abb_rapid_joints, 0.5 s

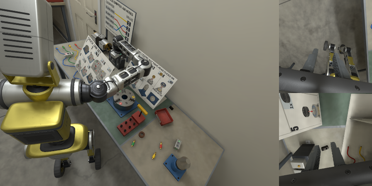R joints 106 64 -102 94 -89 90 -10, 472 -371 162, 8 -7 -99, -63 77 -11, 27. L joints 124 60 -91 109 117 -111 -127, 359 269 316, 0 0 -100, -1 -100 0, 37. Torso joints 428. Base. Camera -353 -231 820, 59 -30 -75, -21 -95 21
T_ROB_R: MoveAbsJ [105.9,63.9,-102.1,94.0,-88.8,89.6,-9.9], vmax, fine, tool0;
T_ROB_R: g_MoveTo 27.2;
T_ROB_L: MoveAbsJ [124.4,60.3,-91.3,108.9,116.5,-110.9,-127.0], vmax, fine, tool0;
T_ROB_L: g_MoveTo 37.5;
Set_torso [427.8];
Set_base [0.0,0.0,0.0];

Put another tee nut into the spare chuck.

T_ROB_R: MoveAbsJ [100.0,58.2,-102.5,86.8,-91.6,83.2,16.2], vmax, fine, tool0;
